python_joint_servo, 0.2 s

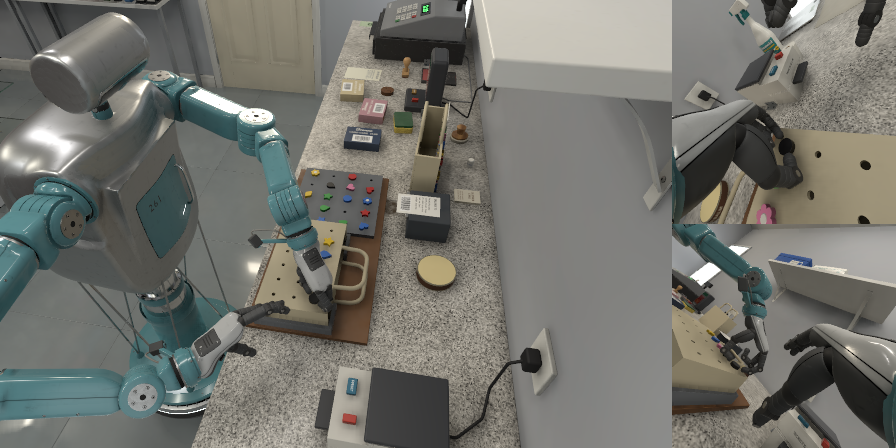R joints 10 95 -26 112 -142 -29 -139, 490 -316 154, 58 52 -63, 45 45 77, 96, tips 15 -12 123, 21 106 124, 4 106 125. L joints 93 -15 -86 51 67 -57 27, 557 -188 81, 0 0 -100, -73 69 0, 17, tips 17 -24 106, 17 -69 107, 7 -44 70. Torso joints 297. Base. Camera 688 -697 859, -12 69 -72, 99 17 0
right.servo_j([0.178, 1.654, -0.449, 1.956, -2.474, -0.512, -2.426])
right.gripper.move(0.096)
right.move_thumb(0.015, -0.012, 0.123)
right.move_index(0.021, 0.106, 0.124)
right.move_middle(0.004, 0.106, 0.125)
left.servo_j([1.622, -0.254, -1.500, 0.898, 1.176, -1.002, 0.468])
left.gripper.move(0.017)
left.move_thumb(0.017, -0.024, 0.106)
left.move_index(0.017, -0.069, 0.107)
left.move_middle(0.007, -0.044, 0.070)
torso.move(0.297)
base.move(0.000, 0.000, 0.000)

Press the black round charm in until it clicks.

left.servo_j([1.639, -0.253, -1.487, 0.902, 1.185, -1.019, 0.465])
left.move_middle(0.006, -0.044, 0.074)
